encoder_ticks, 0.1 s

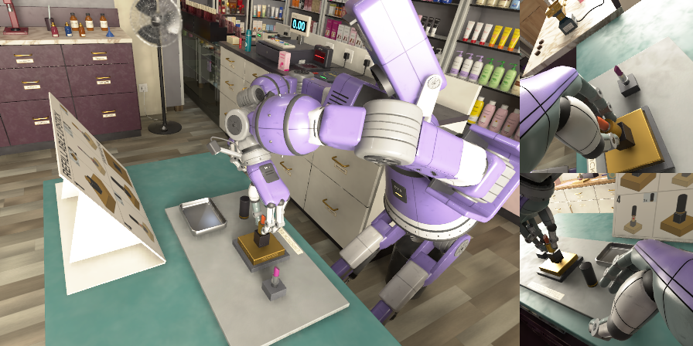R joints -37 81 72 128 120 -44 19, 398 -218 99, -16 69 -71, 97 24 1, 44, tips 15 17 124, 24 77 126, 7 76 125, -10 40 66. L joints 149 -1 -115 77 114 -109 167, 495 13 92, 0 0 -100, 16 -99 0, 13, tips 15 -33 124, 23 -61 125, 7 -60 125, -11 -43 55. Torso joints 325. Base. Camera 802 490 566, -44 -73 -52, -88 47 8
1623,2970,2862,3510,3416,1543,2262,44,15,17,124,24,77,126,7,76,125,-10,40,66,3743,2032,738,2926,3345,803,3948,13,15,-33,124,23,-61,125,7,-60,125,-11,-43,55,325,0,0,2048

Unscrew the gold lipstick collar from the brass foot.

1623,2971,2862,3510,3416,1544,2262,45,15,17,124,24,77,126,7,77,125,-10,40,66,3743,2031,739,2922,3346,799,3943,0,15,-35,123,24,-59,124,7,-59,124,-11,-43,55,325,0,0,2048
